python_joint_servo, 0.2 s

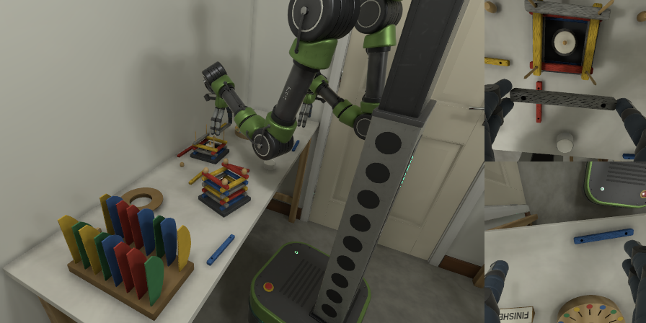R joints 13 -20 136 -36 -95 -125, 323 -344 903, 0 0 -100, -20 98 0, 126, tips 0 -75 145, 12 74 147, -12 74 147. L joints -12 10 110 36 -98 129, 508 65 931, -1 0 -100, 24 -97 0, 117, tips 0 67 146, 12 -68 147, -12 -67 147. Torso joints 635. Base. Camera -204 877 1381, 52 -70 -50, -78 -62 5
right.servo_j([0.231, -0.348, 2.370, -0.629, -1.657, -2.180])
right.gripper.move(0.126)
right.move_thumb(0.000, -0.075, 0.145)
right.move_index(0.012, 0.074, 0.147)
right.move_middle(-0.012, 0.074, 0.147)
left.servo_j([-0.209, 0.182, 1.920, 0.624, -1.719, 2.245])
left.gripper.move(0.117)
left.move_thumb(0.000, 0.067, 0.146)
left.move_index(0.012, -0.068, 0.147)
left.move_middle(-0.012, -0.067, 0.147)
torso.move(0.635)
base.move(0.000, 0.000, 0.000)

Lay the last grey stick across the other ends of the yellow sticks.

left.servo_j([-0.191, 0.180, 1.919, 0.626, -1.729, 2.229])
left.gripper.move(0.103)
left.move_thumb(0.000, 0.064, 0.146)
left.move_index(0.012, -0.065, 0.147)
left.move_middle(-0.012, -0.064, 0.148)
